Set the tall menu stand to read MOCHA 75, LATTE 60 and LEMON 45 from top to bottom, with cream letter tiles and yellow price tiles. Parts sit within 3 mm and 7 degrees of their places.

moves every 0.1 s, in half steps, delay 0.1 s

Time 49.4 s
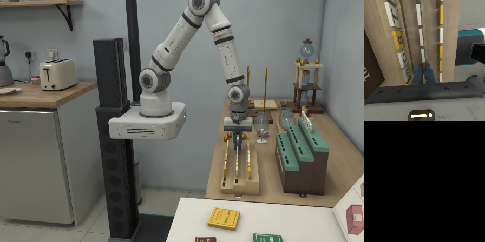C518 R553630558500600500402500517006e521486577

hold
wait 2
R500488500
R500470500
R500442500
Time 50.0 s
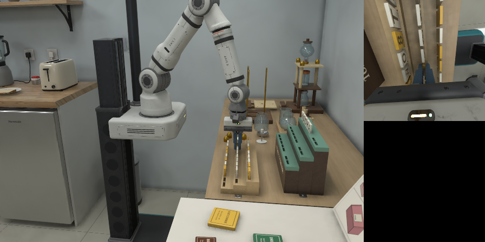C518 R552629558500600500402500517005e520486577

R502418499
R512400489
R524396476
R542406458
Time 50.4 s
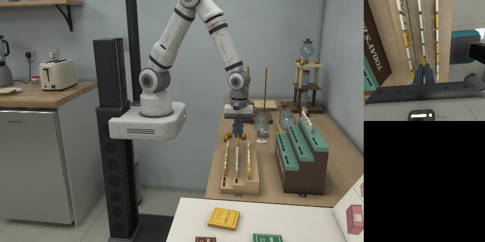C518 R553614557500600500402500517005e510478584

R557422444
R566438432
R573450426
R576460423
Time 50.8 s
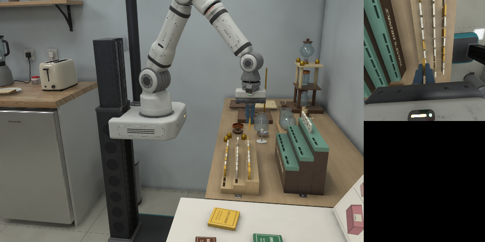C518 R564597547500600500402500517005e507476584

R578468421
R579474419
R579480419
R581486418
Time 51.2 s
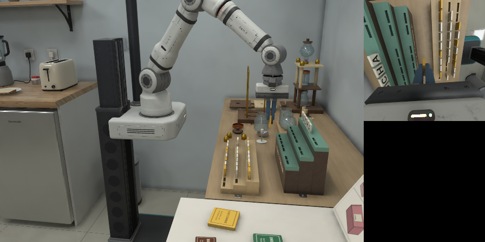C518 R579590531500600500402500517005e515483576

R581490420
R579496419
R575500424
R563506436
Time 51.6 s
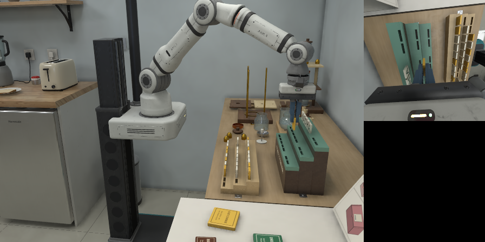C518 R596588514499600501402499517005e526497566

R550508450
R530512469
R515512486
R503508497
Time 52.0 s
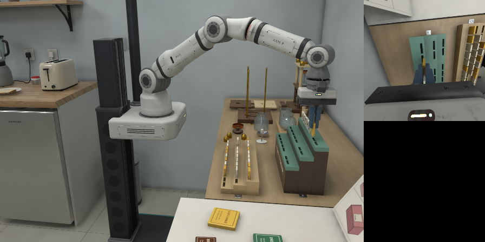C518 R606590503500600500402500517005e535512558

R500502500
R500500500
hold
R500500500
R500506500
